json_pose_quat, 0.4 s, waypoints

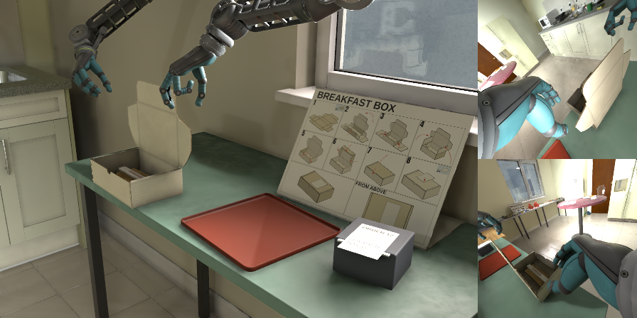R 113 -329 1037, -38 58 -72, 84 55 1, 37, tips 15 21 125, 24 72 125, 6 72 125, -10 40 66. L 16 49 1063, -1 -8 -100, -96 26 -1, 50, tips 15 -17 124, 23 -81 125, 6 -83 125, -10 -40 66. Base. Camera 507 1123 1330, -48 -81 -33, -86 51 0
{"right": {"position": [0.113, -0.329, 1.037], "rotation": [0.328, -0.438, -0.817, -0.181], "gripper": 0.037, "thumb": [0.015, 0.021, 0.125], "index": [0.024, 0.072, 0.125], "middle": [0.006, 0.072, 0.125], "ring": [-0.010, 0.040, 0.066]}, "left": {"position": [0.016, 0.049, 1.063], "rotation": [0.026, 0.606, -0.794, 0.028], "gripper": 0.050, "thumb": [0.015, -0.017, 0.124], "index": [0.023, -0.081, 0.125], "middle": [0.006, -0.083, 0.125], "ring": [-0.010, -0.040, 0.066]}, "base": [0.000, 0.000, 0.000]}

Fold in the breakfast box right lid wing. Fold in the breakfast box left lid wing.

{"right": {"position": [0.089, -0.320, 1.027], "rotation": [0.328, -0.433, -0.820, -0.179], "gripper": 0.036, "index": [0.024, 0.073, 0.125], "middle": [0.006, 0.073, 0.125], "ring": [-0.010, 0.040, 0.065]}, "left": {"position": [0.007, 0.043, 1.048], "rotation": [0.025, 0.602, -0.798, 0.031], "gripper": 0.037, "thumb": [0.015, -0.021, 0.124], "index": [0.023, -0.073, 0.125], "middle": [0.006, -0.074, 0.125]}, "base": [0.000, 0.000, -0.001]}
